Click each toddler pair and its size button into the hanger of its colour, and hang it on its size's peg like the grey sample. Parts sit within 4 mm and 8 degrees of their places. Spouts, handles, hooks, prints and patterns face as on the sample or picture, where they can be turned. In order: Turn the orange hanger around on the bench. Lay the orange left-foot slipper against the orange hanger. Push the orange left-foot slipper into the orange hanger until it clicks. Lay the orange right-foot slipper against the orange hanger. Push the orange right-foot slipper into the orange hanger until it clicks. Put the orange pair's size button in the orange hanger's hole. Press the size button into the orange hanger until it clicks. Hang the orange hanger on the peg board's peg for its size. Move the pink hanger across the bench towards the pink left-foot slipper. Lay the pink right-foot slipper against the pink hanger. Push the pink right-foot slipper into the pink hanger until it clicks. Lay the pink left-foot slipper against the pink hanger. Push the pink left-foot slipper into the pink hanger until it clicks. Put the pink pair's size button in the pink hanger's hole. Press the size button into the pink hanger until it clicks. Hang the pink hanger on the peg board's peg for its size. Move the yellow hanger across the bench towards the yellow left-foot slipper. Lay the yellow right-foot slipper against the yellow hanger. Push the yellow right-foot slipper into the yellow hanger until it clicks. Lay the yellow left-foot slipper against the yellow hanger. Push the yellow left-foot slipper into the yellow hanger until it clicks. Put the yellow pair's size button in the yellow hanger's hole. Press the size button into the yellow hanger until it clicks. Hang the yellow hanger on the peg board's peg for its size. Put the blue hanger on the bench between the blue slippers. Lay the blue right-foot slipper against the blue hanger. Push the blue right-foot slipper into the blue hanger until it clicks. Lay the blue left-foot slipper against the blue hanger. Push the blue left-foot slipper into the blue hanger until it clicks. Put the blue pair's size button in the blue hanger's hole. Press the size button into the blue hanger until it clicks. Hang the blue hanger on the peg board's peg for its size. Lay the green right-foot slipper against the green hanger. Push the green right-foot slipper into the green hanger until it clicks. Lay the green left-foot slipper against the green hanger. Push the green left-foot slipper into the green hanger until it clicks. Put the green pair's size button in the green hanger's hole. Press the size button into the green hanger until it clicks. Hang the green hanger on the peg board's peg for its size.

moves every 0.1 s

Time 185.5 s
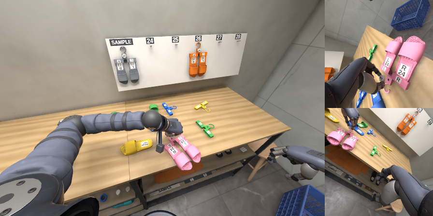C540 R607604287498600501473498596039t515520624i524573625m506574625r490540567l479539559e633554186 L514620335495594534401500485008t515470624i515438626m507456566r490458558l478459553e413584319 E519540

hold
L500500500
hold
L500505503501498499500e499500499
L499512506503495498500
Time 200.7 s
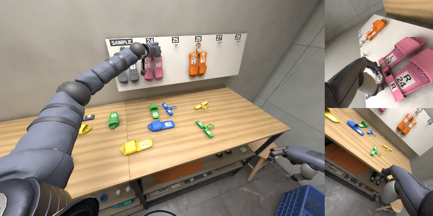C540 R606604287498600501473498596039t515520624i524573625m506574625r490540567l479539559e633554186 L484544437473521594404498473025t516475625i525435626m507436625r490457556l478458551e423552328 E519540

Lt500502500i500497500m501497500
Lt500502500i500496500m501496500
Lt500507500i500491500m500492500r500502502l500501502
Lt499508500i499489500m499492500r500501504l500501503
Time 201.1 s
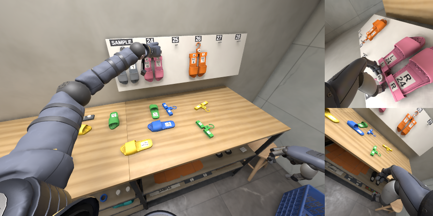C540 R606604287498600501473498596039t515520624i524573625m506574625r490540567l479539559e633554186 L484544437473521594404498473035t516479624i525429625m508429625r490458557l478459552e423552328 E519540

Lt499507500i499490500r500502507l501502506
Li499494499l500501504
Lr500500504l500500502
R503501503500502500500 L500499497t500510499i499493500m499492500r500500502l500500502
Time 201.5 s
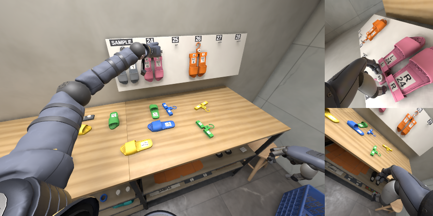C540 R606604287498600501473498596039t515520624i524573625m506574625r490540567l479539559e633554186 L484544437473521594404498473045t515484624i524421625m507425625r490459563l478460556e423552328 E519540

R509502509500505500500 L502495490t500517499i500490501m499487500r500500502
R518503516500511500500 L505490481t500511500
R526505522500517500500 L508486472499500499500t500503500r500501501l500500502
R532507527499523500500 L505493464496499496500m500498500r500501501
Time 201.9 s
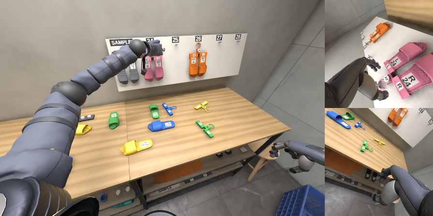C540 R616606295498600501492499600039t515520624i524573625m506574625r490540567l479539559e634556191 L487540427474522594404499473069t515496624i523412626m506412625r490460565l478460559e420552327 E519540

R537508532499530500500 L498508459491498492500l501500501
R538508534500534499500 L490525460487496488500l501501501
R537507534500535499500 L484536463484495485500e470511486
R536507533500536499500 L482541465482493483500
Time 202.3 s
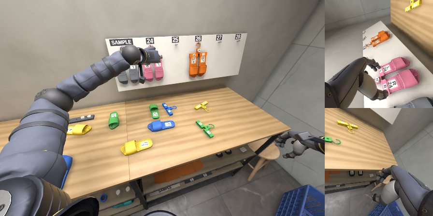C540 R632609309498600501541500591039t515520624i524573625m506574625r490540567l479539559e637561205 L482552409475545586406511466068t515495624i523411626m506412625r490460566l479461560e409555322 E519540

R536507532499536499500 L482541465481492483500
R537507532499536499500e497512548 L483541465480491483500
R537507533500536499500e494509550 L482542466480489484500
R538507534500536498500 L482542467480489485500
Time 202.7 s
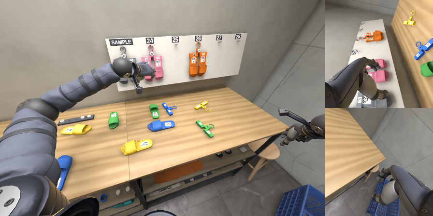C540 R648613323498600500582501557039t515520624i524573625m506574625r490540567l479539559e635567225 L474570394478572565417521449068t515495624i523411626m506412625r490460566l479461560e398560315 E519540

R539508535499535499500 L483541467481489487500
R537508533500531499500 L484537470484490490500
R532507528500525498500 L486532474488492492500
R525504522500518498500 L490525479491494495500
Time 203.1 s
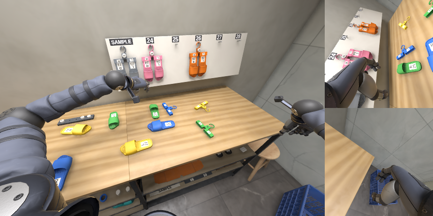C540 R663616336499600500598501518039t515520624i524573625m506574625r490540567l479539559e627570249 L468586380482587546428520434068t515495624i523411626m506412625r490460566l479461560e389563307 E519540

R518502515500511499500 L493517485494496497500
R511501509500506499500 L496511491496498498500
hold
hold
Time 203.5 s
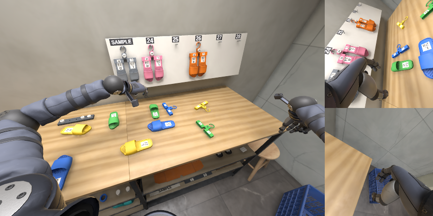C540 R667617340500600500599500510039t515520624i524573625m506574625r490540567l479539559e622569258 L467590377483590541430519431068t515495624i523411626m506412625r490460566l479461560e387564304 E519540

hold
B500500503
R500500500 B500500513
B500500528
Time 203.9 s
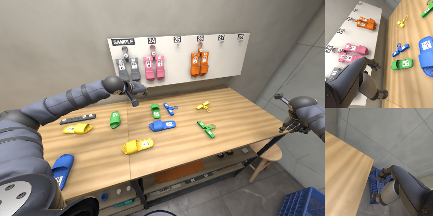C540 R667617340500600500599500510039t515520624i524573625m506574625r490540567l479539559e622569257 L467590377483590541430518431068t515495624i523411626m506412625r490460566l479461560e388564306 E519540

R498499502 L497500500 B500500543
B500500555
B500500563
R499499501 L499500499 B500500569
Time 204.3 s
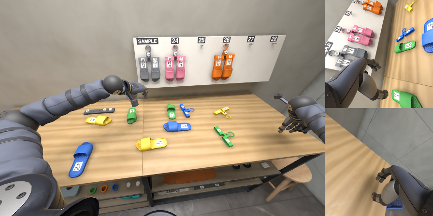C540 R667617340500600500599500511039t515520624i524573625m506574625r490540567l479539559e623569255 L466590377483590541430518431068t515495624i523411626m506412625r490460566l479461560e389564307 E519540

B500500572
B500500573
B500500570
B500500564
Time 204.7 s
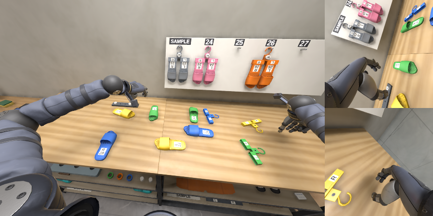C540 R667617340500600500599500511039t515520624i524573625m506574625r490540567l479539559e623569256 L466590377483590541430518431068t515495624i523411626m506412625r490460566l479461560e389564307 E519540

R500500499 B500500555
B500500544
R502501498 B500500531
L502500500 B500500516
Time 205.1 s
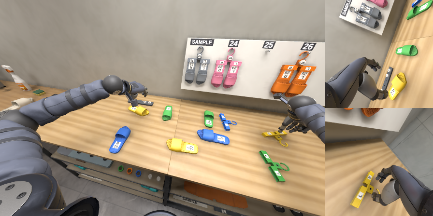C540 R667617340500600500599500510039t515520624i524573625m506574625r490540567l479539559e622569258 L466590377484590541430519431068t515495624i523411626m506412625r490460566l479461560e388564305 E519540

R502500498 L503500500
R502500498
hold
hold
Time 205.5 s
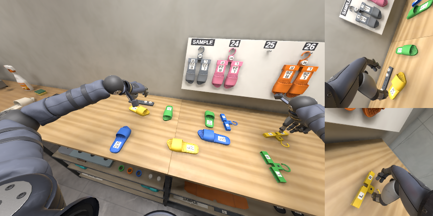C540 R667617340500600500599500510039t515520624i524573625m506574625r490540567l479539559e622569258 L467590377483590541430518431068t515495624i523411626m506412625r490460566l479461560e387564305 E519540

hold
E498500
E482500
E455500
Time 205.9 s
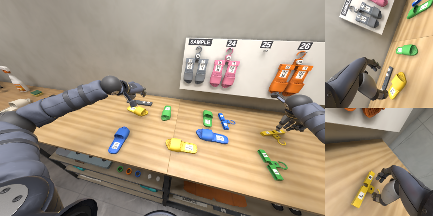C540 R663617346500600500599500514039t515520624i524573625m506574625r490540567l479539559e621569263 L461590376482590540433518428068t515495624i523411626m506412625r490460566l479461560e384564300 E517540

E431500
E425500
E443500
hold
